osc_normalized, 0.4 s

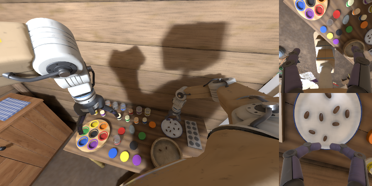R 309 -502 43, 0 1 -100, 48 88 1, 18, tips 0 -18 130, 0 17 131. L 348 -16 391, 0 0 -100, 0 -100 0, 126, tips 0 75 146, 0 -74 147. Base. Head -32 42. Camera 87 -48 743, 63 -39 -67, -53 -85 0

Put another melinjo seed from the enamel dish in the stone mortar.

[0.000, -0.005, -0.085, -0.007, 0.009, -0.029, 0.71, 0.000, 0.000, 0.000, 0.000, 0.000, 0.000, 0.000, 0.000, 0.000, 0.000, 0.000, 0.000, -1.00, 0.000, 0.000, 0.000, 0.000, 0.000, 0.000, 0.000, 0.000, 0.000, 0.000, 0.000]
